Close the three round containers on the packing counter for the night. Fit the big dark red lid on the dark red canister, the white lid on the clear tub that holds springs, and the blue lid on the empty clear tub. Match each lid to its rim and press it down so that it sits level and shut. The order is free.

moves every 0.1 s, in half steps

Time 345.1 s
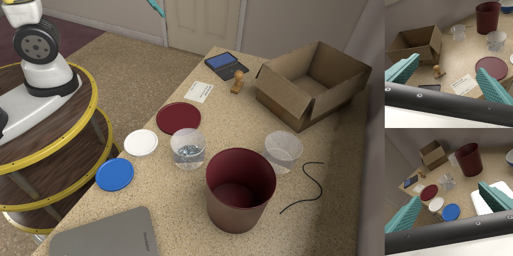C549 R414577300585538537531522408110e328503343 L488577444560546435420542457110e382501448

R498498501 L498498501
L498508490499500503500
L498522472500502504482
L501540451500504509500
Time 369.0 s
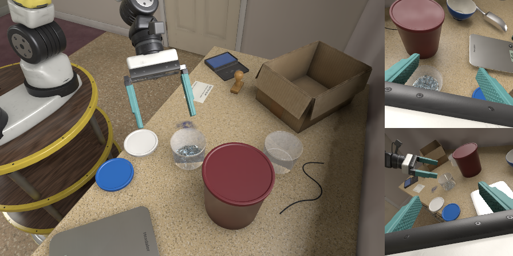C549 R414577300585538538531522408110e327503343 L481604346522564427404501472110e409506434

L430556557501512502500
L438572551501512502500
L443580549500514500500
L444580546500514500500
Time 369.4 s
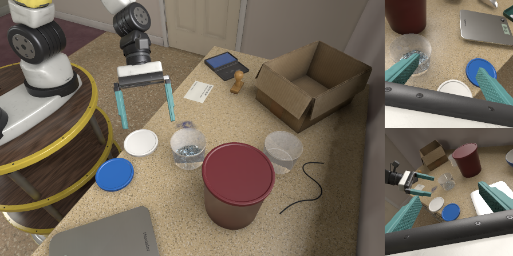C549 R414577300585538537531522408110e327503343 L468620358515564425402501481110e410506437

L449572542500512500500
L453564537501510502500
L463550530501508502500
L474536521500506500500
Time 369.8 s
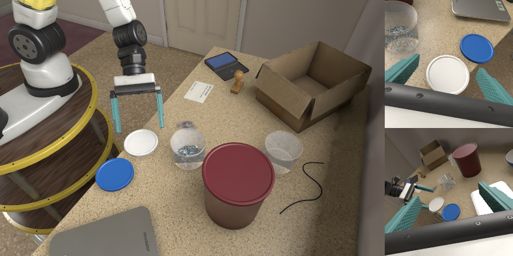C549 R414577300585538537531522408110e327503343 L459633365509564424401500488110e418510437

L485518511500504500500
hold
hold
hold
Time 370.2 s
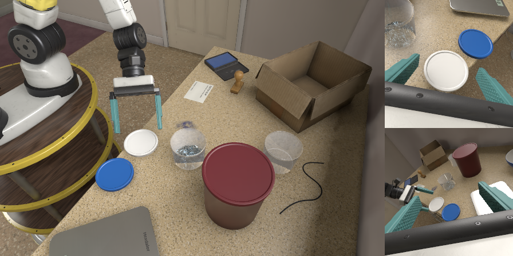C549 R414577300585538537531522408110e327503343 L458635366508564424401500489110e420511437

L499518489e523512483
L501534479500502500500
L502536477
L502528481
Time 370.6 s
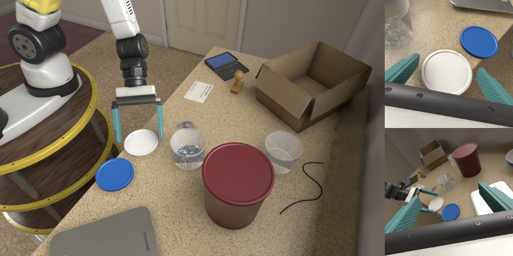C549 R414577300585538537531522408110e327503343 L458641361507564424400500490110e427515433

L499516489
L498506496
L498502501
hold
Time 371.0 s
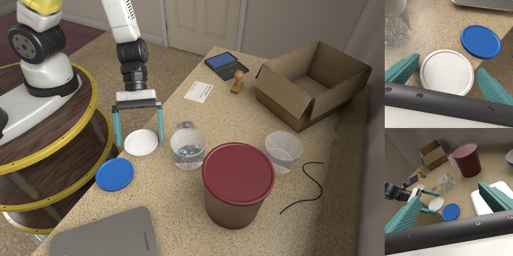C549 R414577300585538537531522408110e327503343 L458643360508564424400500490110e429516431

hold
L499500503500500500487
hold
hold
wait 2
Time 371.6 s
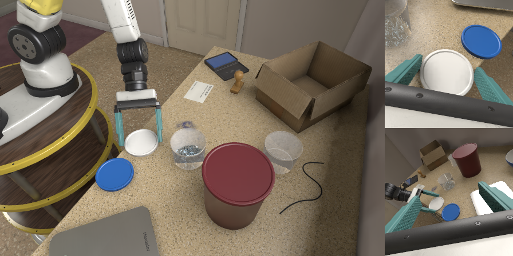C549 R414577300585538537531522408110e327503343 L459643360508564424400501490100e429516432

hold
hold
L496500502501500502496
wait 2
L498484501498496501500
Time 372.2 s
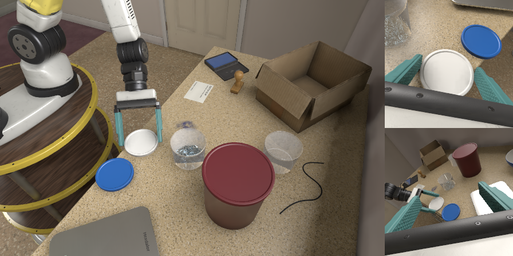C549 R414577300585538537531522408110e327503343 L459643361508565424400500490100e429516432

L502468499496492500500
L510448498494490496500
L521432497492486497500
L531424496490484498500
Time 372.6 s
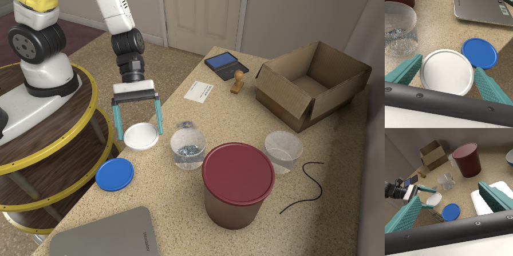C549 R414577300585538537531522408110e327503343 L461632360515561422402501482100e420511434

L543426493488482497500
L559442490488482497500
L569460487489484496500
L563480488492486497500
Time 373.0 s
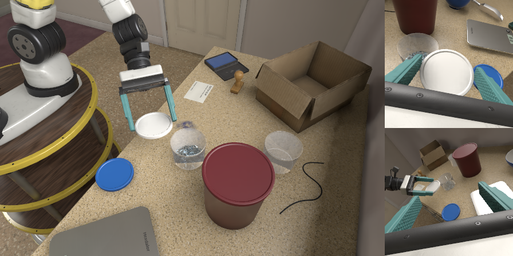C549 R414577300585538537531522408110e327503343 L474620358526554420405500470100e415509436

L547492491495488498500
L523496498496494497500
hold
L499498503
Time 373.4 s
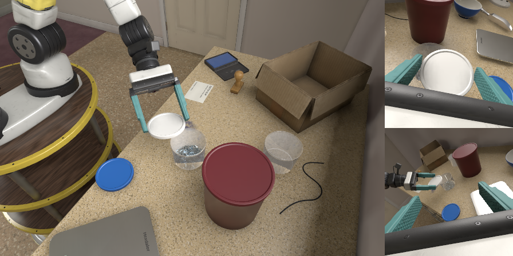C549 R414577300585538537531522408110e327503343 L480619356530552420406501465100e418510435

hold
L502500499
L521500492
L540500486498500501500
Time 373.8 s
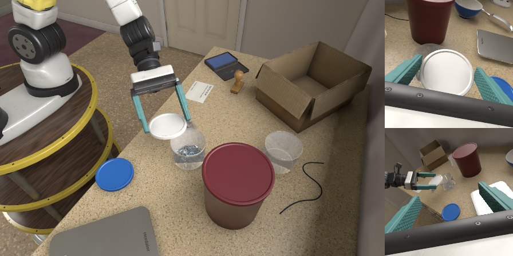C549 R414577300585538537531522408110e327503343 L481619356530552420406501465100e419510434

L549502477
L548506475
L536512478
L523514487
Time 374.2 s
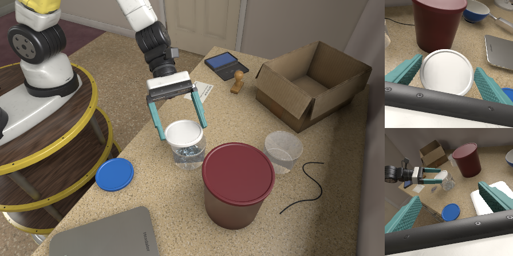C549 R414577300585538537531522408110e327503343 L492621350530552420406500465100e427515431

L510512493
L503510496
L502506495
L504502489502500499500
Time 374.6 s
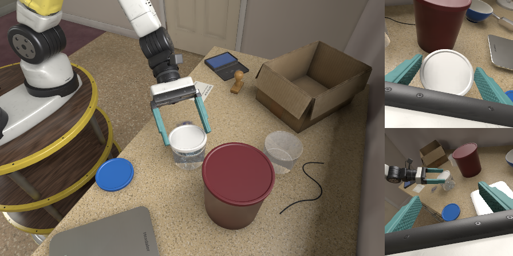C549 R414577300585538537531522408110e327503343 L494623348530551420406500465100e430517430

L502504490508500503500
L500508496516500506500
L498506496517500508500
L499506498516500506500
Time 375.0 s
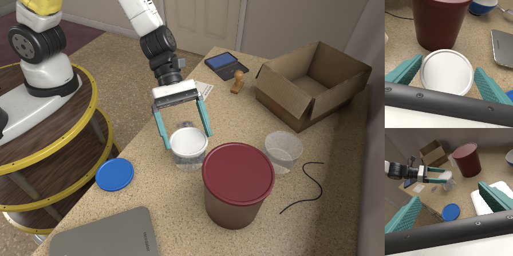C549 R414577300585538537531522408110e327503343 L495625346528560425406500465100e428516428

L502508499511498504500
L500506500505498502500
L499504503
L497504504
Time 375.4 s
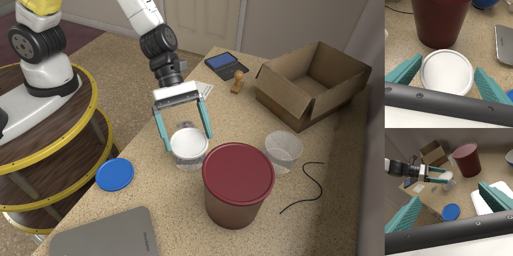C549 R414577300585538537531522408110e327503343 L495626346528564428407500464100e428516427

hold
hold
L498498501500500500500
hold
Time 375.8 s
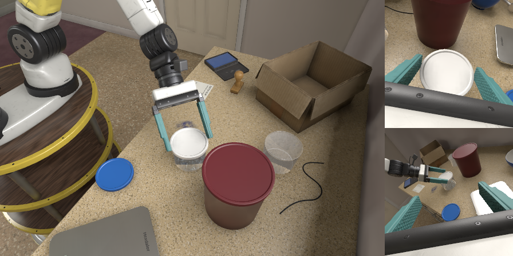C549 R414577300585538537531522408110e327503343 L495626346528564428407500464100e428516427

hold
hold
L499498503500500500510
hold
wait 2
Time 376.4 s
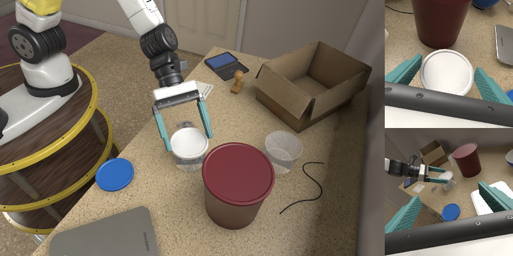C549 R414577300585538537531522408110e327503343 L495626346528564428407500464106e428516427

hold
hold
hold
L496488502
L497472504500500500460
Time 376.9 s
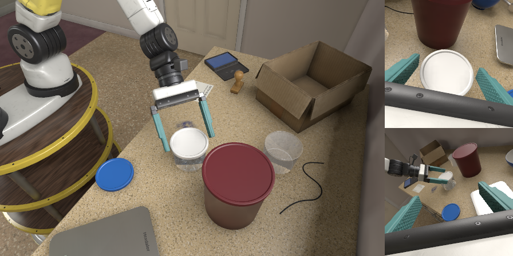C549 R414577300585538537531522408110e327503343 L495625346528564428407500464110e427515427

L497474504500500500460
L498490501500500500460
hold
L498500501500500500464
